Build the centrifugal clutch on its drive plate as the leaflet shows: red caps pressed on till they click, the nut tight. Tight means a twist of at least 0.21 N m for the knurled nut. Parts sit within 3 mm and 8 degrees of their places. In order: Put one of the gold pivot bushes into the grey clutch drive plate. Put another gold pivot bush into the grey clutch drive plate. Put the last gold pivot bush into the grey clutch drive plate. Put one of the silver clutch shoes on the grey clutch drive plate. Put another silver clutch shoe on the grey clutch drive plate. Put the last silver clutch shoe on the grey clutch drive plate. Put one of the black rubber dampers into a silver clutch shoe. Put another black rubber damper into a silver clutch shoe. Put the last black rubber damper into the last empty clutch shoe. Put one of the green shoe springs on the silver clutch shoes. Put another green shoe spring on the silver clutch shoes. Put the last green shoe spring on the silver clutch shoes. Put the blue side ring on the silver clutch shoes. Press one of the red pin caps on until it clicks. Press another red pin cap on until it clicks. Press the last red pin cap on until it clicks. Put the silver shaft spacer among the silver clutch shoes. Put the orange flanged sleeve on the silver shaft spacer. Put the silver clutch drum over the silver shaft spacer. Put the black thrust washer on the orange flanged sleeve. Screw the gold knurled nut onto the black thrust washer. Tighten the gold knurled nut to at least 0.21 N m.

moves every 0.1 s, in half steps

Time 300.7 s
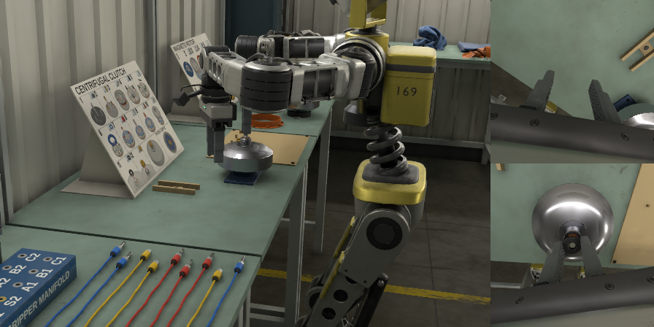C518 R506610660500600500492500600025e524564729 L488607594500600500470500595050e512553527

R500514500
R500514500
R500510500
R500508500
hold
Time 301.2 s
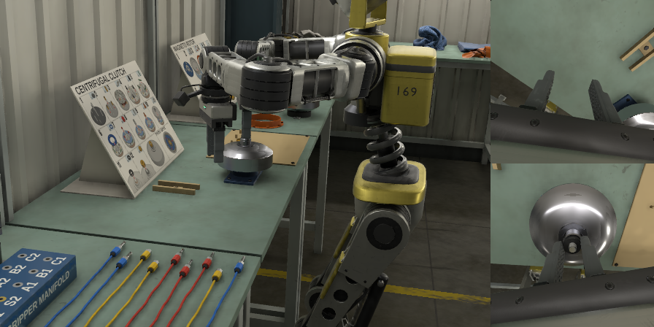C518 R506613659500600500492500600025e524566729 L488607594500600500470500595050e512553527

hold
hold
R500500500500500500510
hold
hold
hold
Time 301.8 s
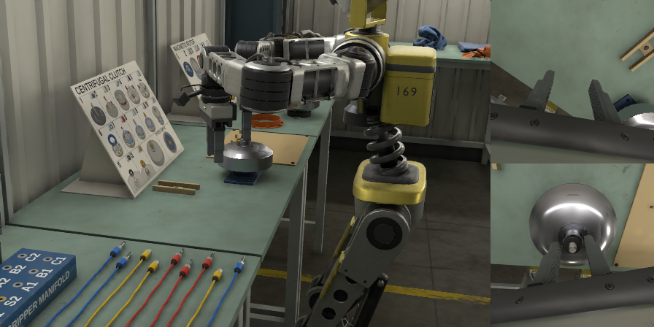C518 R506613659500600500492500600035e524566729 L488607594500600500470500595050e512553527

R500490500
R500474500
R499466517
R497470547500504500500
R497484578500506500509
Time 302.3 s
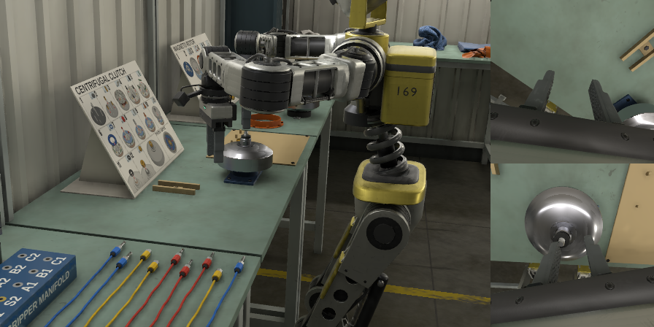C518 R505606666500600500494500600035e526563732 L488607594500600500470500595050e512553527

R498504597500508500500
R497518601500508500500
R495526603500506500500
R495530603500506500500
R495532603500506500500
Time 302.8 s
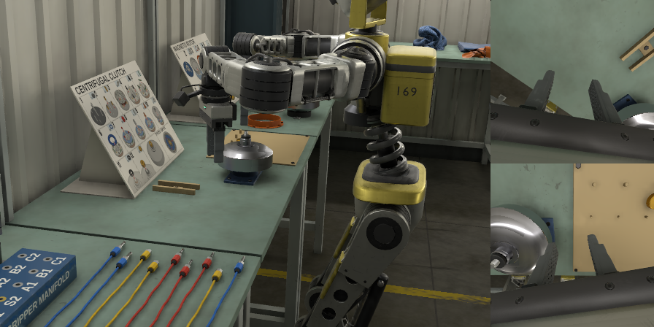C518 R504612693500600499500501600044e543565751 L488607594500600500470500595050e512553527

R497534601500506500500
R497536601502506501500
R495540600503506500500
R496542598501506498500
R497544594500506500500
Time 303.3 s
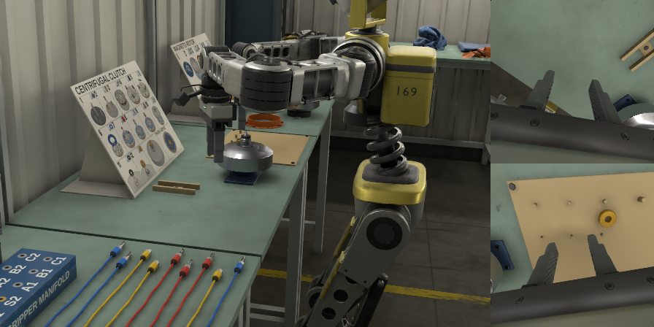C518 R503622720500600499505501600044e561567760 L488607594500600500470500595050e512553527

R496546590502506501500
R497546573502506501500
R499542546500504500500
R498528524
R500512510500502500500
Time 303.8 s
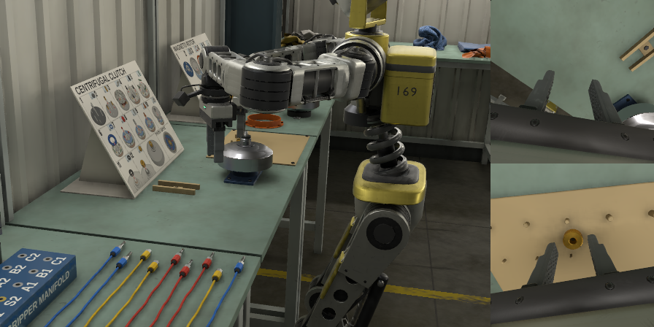C518 R502632734500600500509500600044e568569763 L488607594500600500470500595050e512553527

hold
hold
hold
R501508498
R503516497
R501520498
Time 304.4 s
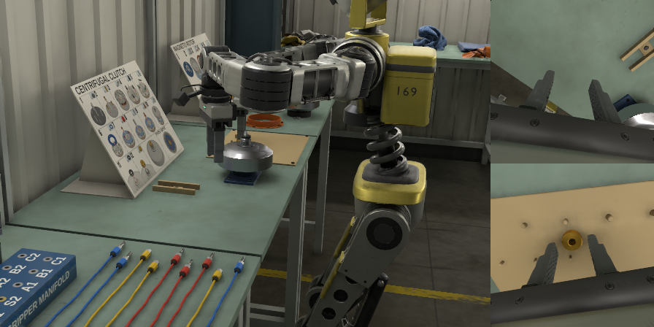C518 R503634734500600500509500600044e568569763 L488607594500600500470500595050e512553527

R500520500
R500518500
R500512500
R500506500
hold
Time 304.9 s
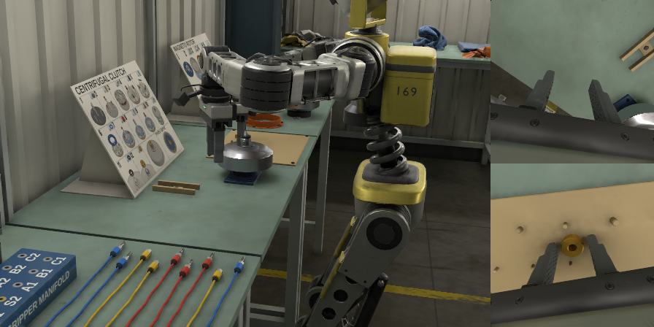C518 R503638734500600500509500600044e568571762 L488607594500600500470500595050e512553527

hold
R500500500500500500460
R500500500500500500460
R500500500500500500468
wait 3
R500488500
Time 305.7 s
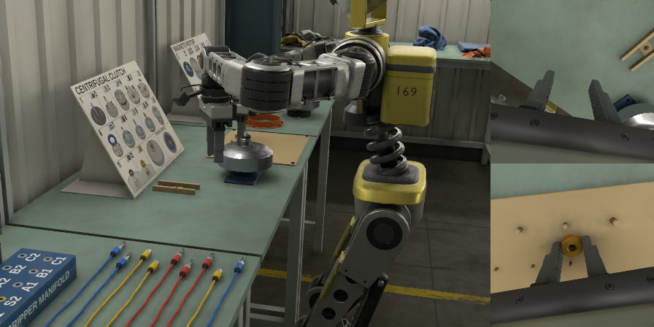C518 R503638734500600500509500600029e568571762 L488607594500600500470500595050e512553527

R501474496500498500500
R500460474500486500500
R501452449500472500500
R500450425500464500500e470486493
R503450412500462500500e456484487
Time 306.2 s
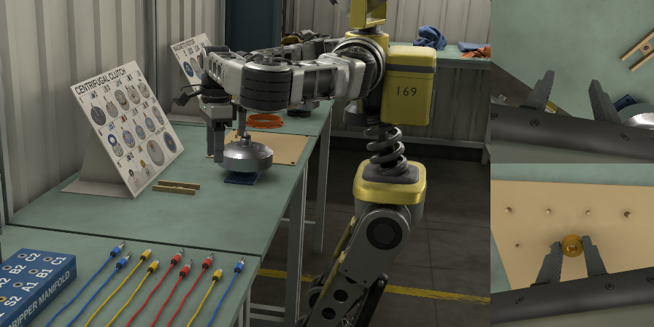C518 R503628724500600500492500600029e565568762 L488607594500600500470500595050e512553527

R504454404500462500500
R504456402500464500500
R503458399500464500500
R503458399500464500500
R503460399498466499500
